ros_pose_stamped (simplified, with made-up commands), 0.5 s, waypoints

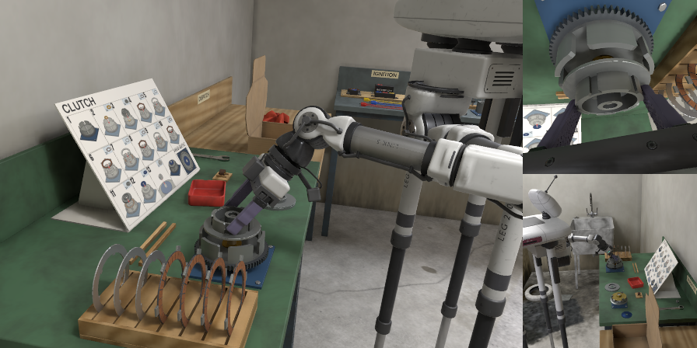R 705 22 66, 60 -18 -78, 25 97 -2, 80. Base. Camera 954 712 424, -38 -86 -35, -92 38 6
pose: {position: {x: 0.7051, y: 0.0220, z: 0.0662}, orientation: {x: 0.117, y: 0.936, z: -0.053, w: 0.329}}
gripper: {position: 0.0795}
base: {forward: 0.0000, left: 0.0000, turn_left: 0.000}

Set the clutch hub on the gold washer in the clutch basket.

pose: {position: {x: 0.7045, y: 0.0219, z: 0.0378}, orientation: {x: 0.117, y: 0.936, z: -0.053, w: 0.329}}
gripper: {position: 0.0696}
base: {forward: 0.0001, left: 0.0000, turn_left: 0.000}
